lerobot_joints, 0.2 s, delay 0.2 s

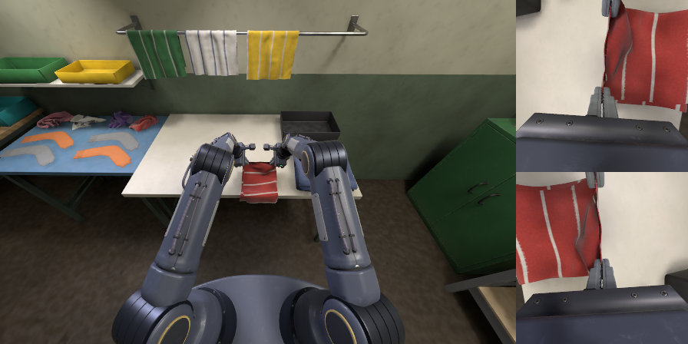R joints -16 69 -25 57 31 38 -108, 713 -76 891, 36 30 -88, 93 -1 38, 2. L joints -23 74 -42 55 52 44 -116, 715 60 893, 36 -31 -88, -92 1 -38, 3. Torso joints 562. Base. Head 0 49. Camera 53 0 1573, 66 0 -75, 0 -100 0
{"right_j1.pos": -15.7, "right_j2.pos": 69.2, "right_j3.pos": -24.8, "right_j4.pos": 56.9, "right_j5.pos": 30.8, "right_j6.pos": 37.6, "right_j7.pos": -108.0, "right_grip.pos": 2, "left_j1.pos": -23.2, "left_j2.pos": 74.3, "left_j3.pos": -41.6, "left_j4.pos": 55.2, "left_j5.pos": 52.0, "left_j6.pos": 43.5, "left_j7.pos": -116.1, "left_grip.pos": 2, "t1.pos": 562.3, "forward.pos": 0.0, "left.pos": 0.0, "turn_left.pos": 0.0, "pan.pos": -0.1, "tilt.pos": 48.8}

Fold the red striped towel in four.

{"right_j1.pos": -15.7, "right_j2.pos": 69.2, "right_j3.pos": -24.8, "right_j4.pos": 56.9, "right_j5.pos": 30.8, "right_j6.pos": 37.6, "right_j7.pos": -108.0, "right_grip.pos": 3, "left_j1.pos": -23.2, "left_j2.pos": 74.3, "left_j3.pos": -41.6, "left_j4.pos": 55.3, "left_j5.pos": 52.0, "left_j6.pos": 43.5, "left_j7.pos": -116.1, "left_grip.pos": 3, "t1.pos": 562.3, "forward.pos": 0.0, "left.pos": 0.0, "turn_left.pos": 0.0, "pan.pos": 0.1, "tilt.pos": 48.7}
